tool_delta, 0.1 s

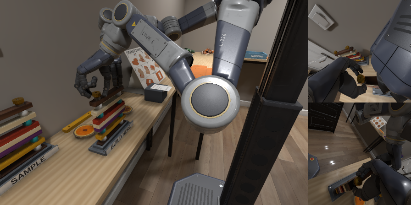R -136 198 573, 0 100 0, 24 0 -97, 32, tips 15 23 124, 24 70 126, 6 70 125, -10 40 66, -22 39 59. L -177 199 461, 1 100 0, 99 -1 14, 32, tips 15 -23 125, 24 -70 126, 6 -70 125, -10 -41 66, -21 -39 60. Base. Camera 412, 1 44 90, 100 -2 0

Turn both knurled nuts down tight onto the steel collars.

R500500500500500500497t500502500i500497500m500498500r500500500l500500500 L500500500500500500497t500498500i500503500m500500500r500500499l500500500 B500500500
